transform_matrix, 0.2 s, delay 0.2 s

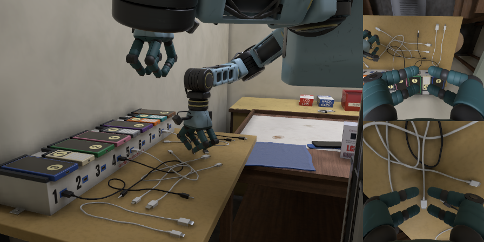R 363 -66 879, 1 3 -100, 88 -48 0, 12, tips 19 -14 109, 19 14 109, -19 15 109, -19 -14 109. L 373 196 1127, 7 0 -100, -1 100 0, 13, tips 19 15 109, 19 -15 109, -19 -14 109, -19 15 109. Base. Camera 79 779 1199, 36 -90 -24, -93 -37 -1
right matrix: 0.478 0.878 0.012 0.363 0.878 -0.478 0.028 -0.066 0.030 -0.003 -1.000 0.879; gripper: 0.012; thumb: 0.019 -0.014 0.109; index: 0.019 0.014 0.109; middle: -0.019 0.015 0.109; ring: -0.019 -0.014 0.109
left matrix: -0.997 -0.009 0.071 0.373 -0.009 1.000 -0.002 0.196 -0.071 -0.002 -0.998 1.127; gripper: 0.013; thumb: 0.019 0.015 0.109; index: 0.019 -0.015 0.109; middle: -0.019 -0.014 0.109; ring: -0.019 0.015 0.109
base: 0.000 0.000 0.000

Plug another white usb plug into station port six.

right matrix: 0.477 0.879 0.013 0.363 0.878 -0.477 0.029 -0.066 0.032 -0.002 -0.999 0.843; gripper: 0.013; middle: -0.019 0.014 0.109
left matrix: -0.998 -0.009 0.070 0.373 -0.009 1.000 -0.002 0.196 -0.070 -0.002 -0.998 1.127; index: 0.019 -0.014 0.109; ring: -0.019 0.016 0.109
